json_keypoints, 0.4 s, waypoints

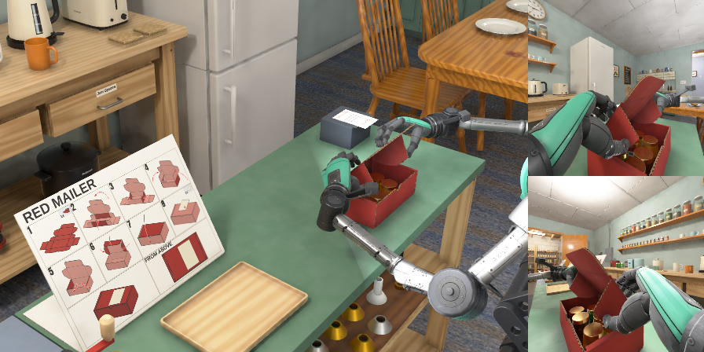R 528 -100 938, 5 87 -49, 70 32 64, 50, tips 15 15 125, 21 81 126, 4 79 125, -12 79 121, -28 81 109. L 541 79 943, -9 -87 -49, -64 42 -64, 49, tips 15 -14 124, 21 -79 125, 4 -79 126, -12 -79 122, -27 -81 109. Base. Camera -76 1454 1805, 47 -72 -50, -83 -55 1
{"right": {"points": [521.6, -204.3, 996.9, 503.5, -111.3, 915.3, 552.4, -88.8, 960.3], "thumb": [15.3, 14.7, 124.7], "index": [21.3, 80.9, 125.5], "middle": [4.0, 78.9, 125.4], "ring": [-12.4, 79.0, 121.4], "little": [-27.7, 80.8, 109.5]}, "left": {"points": [550.8, 182.8, 1002.0, 518.5, 93.3, 921.2, 562.6, 63.9, 965.8], "thumb": [15.1, -14.4, 124.4], "index": [20.8, -78.6, 125.5], "middle": [4.1, -78.7, 125.7], "ring": [-12.4, -79.3, 121.6], "little": [-27.4, -81.3, 109.4]}, "base": [0.0, 0.0, 0.000]}

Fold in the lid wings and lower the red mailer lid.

{"right": {"points": [522.4, -203.6, 995.3, 509.0, -108.1, 918.7, 547.5, -90.4, 953.9], "thumb": [15.3, 15.5, 123.7], "index": [21.0, 74.6, 125.1], "middle": [4.0, 78.3, 125.4], "ring": [-12.4, 79.1, 121.4], "little": [-27.8, 80.9, 109.5]}, "left": {"points": [551.4, 181.3, 1002.3, 519.0, 91.4, 922.2, 562.5, 62.6, 965.9], "thumb": [14.9, -15.4, 124.6], "index": [21.2, -78.1, 126.0], "middle": [4.7, -78.7, 125.3], "ring": [-12.4, -79.1, 121.6]}, "base": [0.1, -0.1, 0.000]}
